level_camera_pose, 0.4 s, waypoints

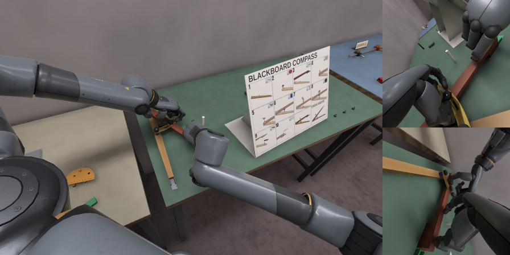R 33 521 401, 34 84 42, -70 -8 71, 35, tips 17 11 123, 27 82 125, 6 44 75, -13 40 67. L -83 534 501, -1 100 0, -86 -1 -51, 16, tips 17 -24 108, 26 -69 109, 6 -44 75, -13 -40 67. Base. Head 25 49. Camera 570, 0 75 66, 100 0 0
R508630350534584542430492571035t500500500i500500500m500500500r500500500 L479634375499600500414499449016t500500500i500500500m500500500r500500500 B500500500 E500500

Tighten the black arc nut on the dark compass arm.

R509633350534585541431493572035t507500501i500499500 L479634375500600500442500419016t500501500
